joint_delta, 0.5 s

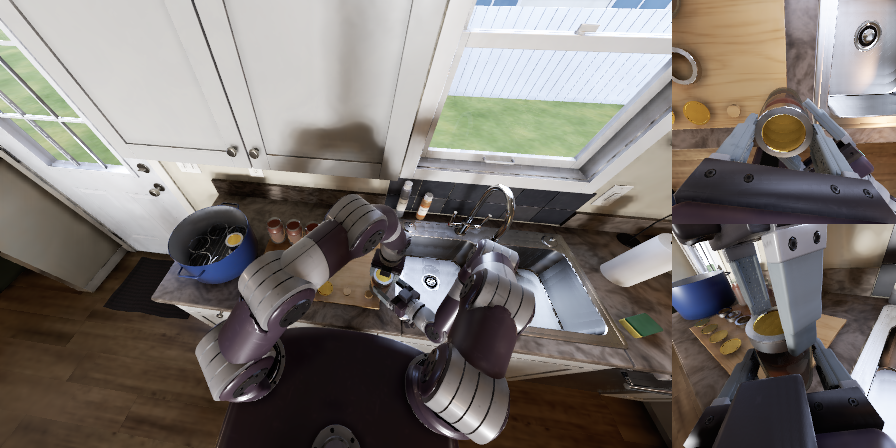R joints 28 76 28 109 -67 -87 -30, 382 -126 115, 69 67 -25, 70 -72 0, 75. L joints -43 44 25 78 0 32 -151, 394 -116 159, 1 0 -100, -23 -97 0, 70. Torso joints 939. Base. Camera 19 7 899, 62 8 -78, 12 -99 0

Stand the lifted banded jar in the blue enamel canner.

R502498497499490508505519 L499500500501498501486480 B500500500
